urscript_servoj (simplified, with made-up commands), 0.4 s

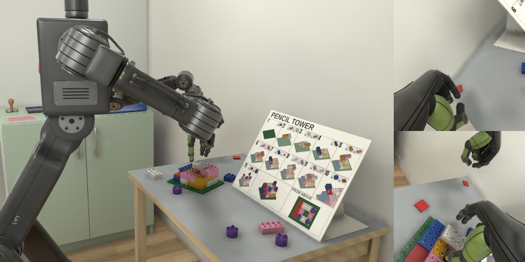R joints 60 5 -92 91 31 -61 54, 412 151 96, 0 1 -100, 74 68 0, 64, tips 15 7 125, 24 87 126, 6 87 126, -10 41 62, -22 39 58. L joints 18 43 -15 105 38 -72 17, 504 317 144, 1 0 -100, -100 10 -1, 2, tips 18 -35 107, 18 -60 108, 6 -43 74, -10 -40 66, -22 -39 60. Torso joints 472. Base. Camera 68 -1175 549, 24 94 -26, 97 -24 3
right: servoj([1.0467, 0.0820, -1.6071, 1.5901, 0.5360, -1.0707, 0.9399])
right: rq_move(84)
right: set_thumb([0.015, 0.007, 0.125])
right: set_index([0.024, 0.087, 0.126])
right: set_middle([0.006, 0.087, 0.126])
right: set_ring([-0.010, 0.041, 0.062])
right: set_little([-0.022, 0.039, 0.058])
left: servoj([0.3093, 0.7579, -0.2553, 1.8386, 0.6601, -1.2528, 0.2882])
left: rq_move(251)
left: set_thumb([0.018, -0.035, 0.107])
left: set_index([0.018, -0.060, 0.108])
left: set_middle([0.006, -0.043, 0.074])
left: set_ring([-0.010, -0.040, 0.066])
left: set_little([-0.022, -0.039, 0.060])
set_torso([0.472])
set_base([0.000, 0.000, 0.0000])

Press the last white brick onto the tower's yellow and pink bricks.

right: servoj([1.1027, 0.0578, -1.7227, 1.5981, 0.8110, -0.8222, 0.4771])
right: rq_move(49)
right: set_thumb([0.015, 0.001, 0.124])
right: set_index([0.024, 0.094, 0.126])
right: set_middle([0.006, 0.093, 0.125])
right: set_ring([-0.010, 0.041, 0.065])
right: set_little([-0.022, 0.039, 0.059])
left: servoj([0.3091, 0.7576, -0.2555, 1.8373, 0.6602, -1.2517, 0.2875])
left: set_middle([0.006, -0.043, 0.075])
set_base([0.000, 0.000, 0.0002])
